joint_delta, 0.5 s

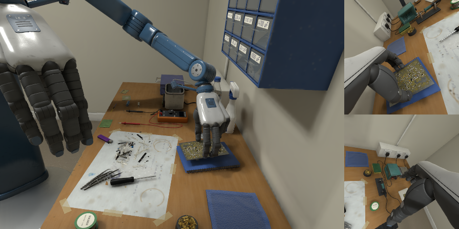R joints 46 13 -51 103 15 -99 53, 738 25 333, 0 0 -100, 100 0 0, 136, tips 21 -15 175, 30 148 177, 6 149 178, -18 150 173, -40 147 146. L joints 26 50 -37 71 80 -43 -37, 750 495 58, 2 0 -100, -85 53 -2, 84, tips 21 -14 177, 34 -118 178, 8 -121 178, -14 -60 79, -31 -59 72. Torso joints 540. Camera 1131 -93 538, -61 65 -46, 71 70 4

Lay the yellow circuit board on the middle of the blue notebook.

R500500501500501500500500 L512490503468514494460485t500494500i500500500m500504499r500500500l501500500
